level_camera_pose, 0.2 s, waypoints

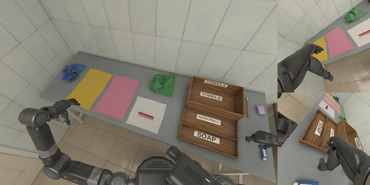R 639 909 171, 0 100 1, -86 -1 51, 26, tips 17 18 106, 16 75 108, 6 44 74, -10 40 66, -21 39 59. L -414 656 298, 0 100 0, -19 0 -98, 96, tips 15 12 123, 21 -106 124, 4 -106 125, -13 -107 122, -28 -104 102. Base. Camera 1010, -6 84 54, 100 7 0
R660727293500600501414499551026t500500500i500500500m500500500r500500500l500500500 L396664324500600500481500402096t500500500i500500500m500500500r500500500l500500500 B500500500

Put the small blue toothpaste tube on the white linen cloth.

R676733287500600500411500545026t500500501i500499500r500500499 L396664325500600500482500402096
